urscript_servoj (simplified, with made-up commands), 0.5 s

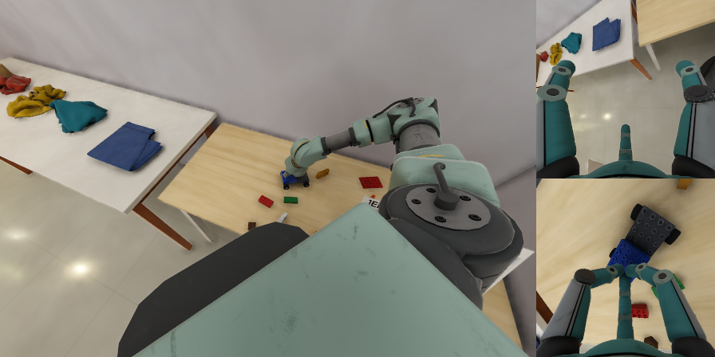R joints 66 63 -107 109 56 -67 -70, 451 -391 99, 35 -15 -93, -85 37 -38, 3, tips 0 -11 146, 8 4 144, -9 4 145. L joints -30 68 74 122 -109 105 -142, 346 464 496, 66 -35 -66, -56 -82 -12, 142, tips 0 82 147, 71 -41 147, -71 -41 147. Torso joints 471. Base. Head -32 55. Camera 85 -38 756, 49 -30 -82, -53 -85 0
right: servoj([1.1559, 1.1050, -1.8609, 1.9061, 0.9834, -1.1665, -1.2152])
right: rq_move(249)
right: set_thumb([0.000, -0.011, 0.146])
right: set_index([0.008, 0.004, 0.144])
right: set_middle([-0.009, 0.004, 0.145])
left: servoj([-0.5315, 1.1796, 1.2913, 2.1217, -1.9028, 1.8406, -2.4862])
left: rq_move(0)
left: set_thumb([0.000, 0.082, 0.147])
left: set_index([0.071, -0.041, 0.147])
left: set_middle([-0.071, -0.041, 0.147])
set_torso([0.471])
set_base([0.000, 0.000, 0.0000])
set_head([-0.5577, 0.9582])

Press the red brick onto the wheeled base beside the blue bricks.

right: servoj([1.1619, 1.1045, -1.8567, 1.9314, 0.9884, -1.2075, -1.1714])
right: rq_move(206)
right: set_thumb([0.000, -0.025, 0.147])
right: set_index([0.022, 0.013, 0.147])
right: set_middle([-0.021, 0.013, 0.147])
set_base([0.000, 0.000, 0.0002])
